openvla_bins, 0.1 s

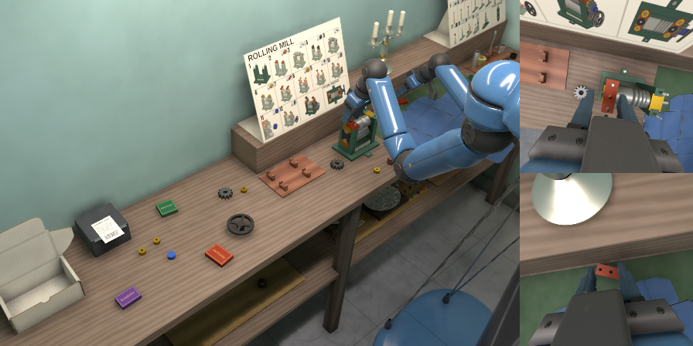R 565 -324 2110, -37 33 87, 77 -42 48, 40. L 308 -190 1805, -19 55 81, 77 -43 47, 42. Base. Camera 1224, 1 -74 -67

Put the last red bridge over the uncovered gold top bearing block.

128 128 128 128 128 128 109 121 129 122 130 128 128 114 128 128 128
